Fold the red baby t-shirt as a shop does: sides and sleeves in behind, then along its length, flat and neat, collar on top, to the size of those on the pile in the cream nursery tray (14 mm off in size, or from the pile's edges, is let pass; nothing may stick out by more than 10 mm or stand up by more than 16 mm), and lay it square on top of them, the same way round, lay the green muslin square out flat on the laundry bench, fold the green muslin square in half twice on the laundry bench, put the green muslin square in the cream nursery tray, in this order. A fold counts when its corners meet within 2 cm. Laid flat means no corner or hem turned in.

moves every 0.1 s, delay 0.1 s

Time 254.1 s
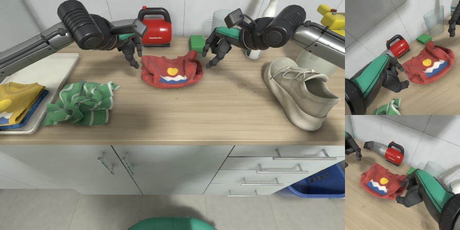C552 R527575367461591511483481597019t515523625i515571626m506544574r490540566l479539559e610547277 L470575367517597520488522403019t515477624i515430625m506456574r490460566l479461559e393550281 E500546

R514490512499501494500 L481490512495503495500
R513491511499501494500 L483491511495503496500
R511493509499501495500 L485493509496503496500
R507495505 L491496505
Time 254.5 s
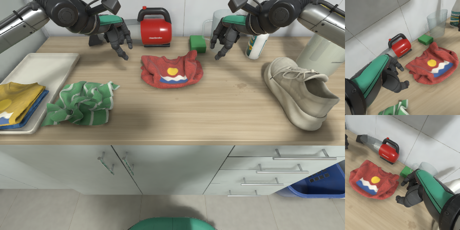C552 R534571372470595509483485597020t515523625i515571626m506544574r490540566l479539559e608544280 L462571372525596511484515402020t515478624i515429625m506456574r490460566l479461559e392547280 E500546

L497498502
L500499500500500500500
R500500500
hold
Lt500504501i501495501m500500504
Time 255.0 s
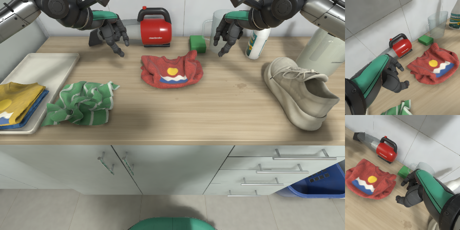C552 R536570374472596509483486597020t515523625i515571626m506544574r490540566l479539559e607544281 L460570373527596509483514402020t515478624i515429625m506456574r490460566l479461559e391547280 E500546

Lt500514502i502485502m499496522
Lt500526501i505475501m498474544
Lt500529498i505473498m499452544
Lt500521497i506481497m499443528
